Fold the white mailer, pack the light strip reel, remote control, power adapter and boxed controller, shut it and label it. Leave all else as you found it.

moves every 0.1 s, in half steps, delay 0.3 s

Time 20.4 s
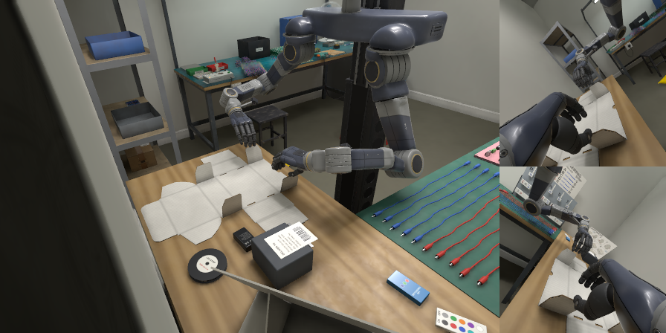C532 R490636507517589457531454417026t517532623i521573625m504573625r488573622l472575609e513609612 L523635451470589535558546433025t517468622i521428626m504427625r488427622l473425609e614630446

R493568513t498493501e512520489 L509568487t498507501
R498544505 L503544496
R501514502 L502514499
hold
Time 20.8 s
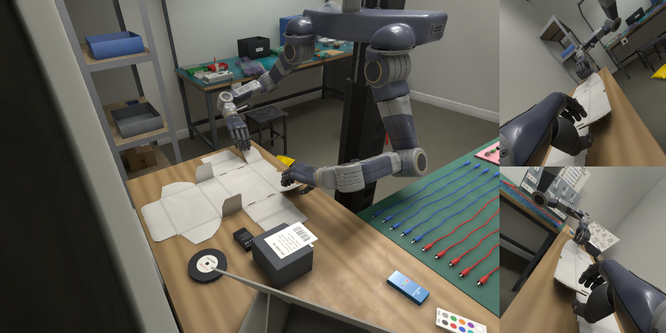C532 R485647516515590460532457416034t516524624i521573625m504573625r488573622l472575609e516608615 L529646442472590533559543432034t516476624i521428626m504427625r488427622l473425609e617630446

hold
hold
hold
L500498500
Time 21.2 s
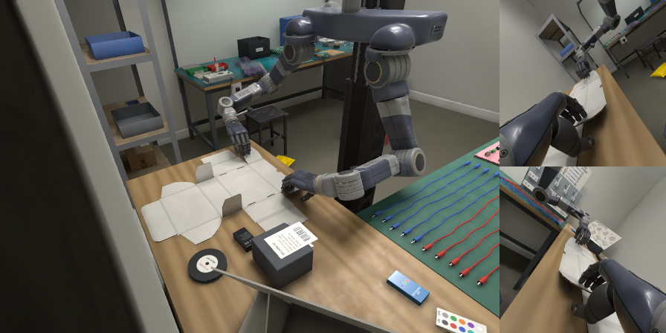C532 R485650517515590460532457416037t516521624i521573625m504573625r488573622l472575609e517610613 L529650442472590533559543432036t515479624i521428626m504427625r488427622l473425609e617630448

L499498498
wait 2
L503500501
hold
R504500495 L499500507
